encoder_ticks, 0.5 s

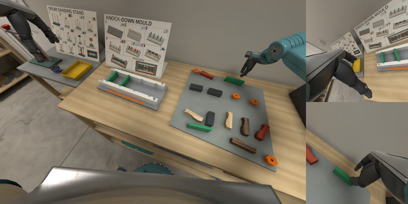R joints 84 53 -69 68 54 -64 41, 659 -463 914, 0 -1 -100, 91 -41 0, 13, tips 15 27 124, 15 67 126, 7 43 74. L joints 79 62 -25 119 67 -115 49, 466 366 1121, 0 0 -100, -97 -25 0, 96, tips 15 12 123, 21 -106 124, 4 -106 125. Torso joints 248. Base. Camera 164 7 1291, 57 4 -82, 7 -100 0
2998,2655,1264,2821,2666,1322,2517,13,15,27,124,15,67,126,7,43,74,2949,2757,1759,3402,2807,738,2602,96,15,12,123,21,-106,124,4,-106,125,248,0,0,2048

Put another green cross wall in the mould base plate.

2982,2647,1262,2813,2657,1339,2526,12,15,27,124,15,66,126,7,43,73,2948,2757,1759,3401,2807,739,2602,96,15,12,123,21,-106,124,4,-106,125,248,0,0,2048
